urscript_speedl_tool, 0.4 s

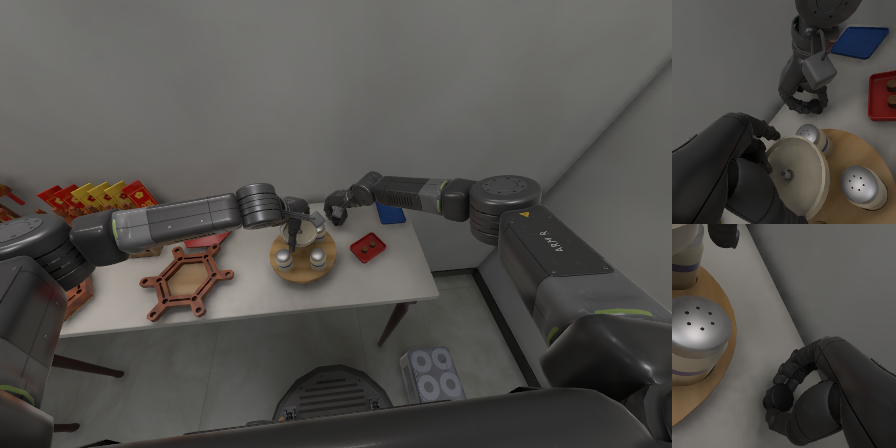R 3 624 528, 0 100 0, -72 0 69, 24, tips 16 28 124, 23 67 125, 6 67 125, -9 41 57, -21 40 52. L -96 509 391, 0 100 0, -25 0 -97, 72, tips 15 12 123, 15 -106 124, 7 -44 74, -10 -40 66, -22 -39 60. Base. Head -6 50. Camera 653, 0 78 63, 100 0 0

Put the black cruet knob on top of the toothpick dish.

speedl(in_tool([0.002, -0.002, -0.080, 0.00, -0.01, -0.47]), a=5) # right
rq_move(231) # right
set_thumb([0.000, 0.000, 0.000]) # right
set_index([0.000, 0.000, 0.000]) # right
set_middle([0.000, 0.000, 0.000]) # right
set_ring([-0.001, 0.003, -0.001]) # right
set_little([-0.001, 0.003, -0.003]) # right
speedl(in_tool([-0.031, 0.020, -0.076, 0.00, 0.00, 0.16]), a=5) # left
rq_move(64) # left
set_thumb([0.000, 0.000, 0.000]) # left
set_index([0.000, 0.000, 0.000]) # left
set_middle([0.000, 0.000, 0.000]) # left
set_ring([0.000, 0.000, 0.000]) # left
set_little([0.000, 0.000, 0.000]) # left
set_base([0.000, 0.000, 0.000])
set_head([0.00, 0.00])
